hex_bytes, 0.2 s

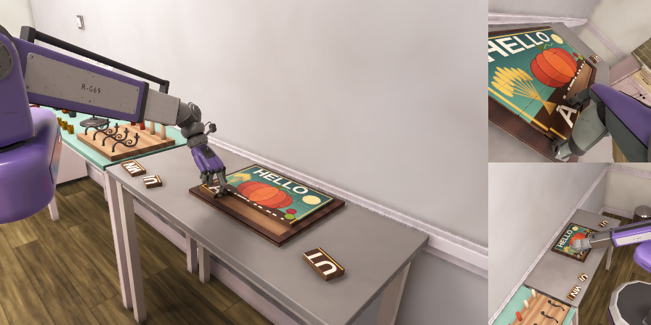R -82 500 956, -4 100 6, 69 7 -72, 69, tips 15 4 122, 24 89 123, 7 88 123, -8 29 65, -17 31 57. Base. Camera 1258, 1 40 92, 100 -2 0

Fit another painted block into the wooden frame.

7FD7FE8038137F38033D97FF7F280180080D7FE80080E8018008008007F4800800800800800
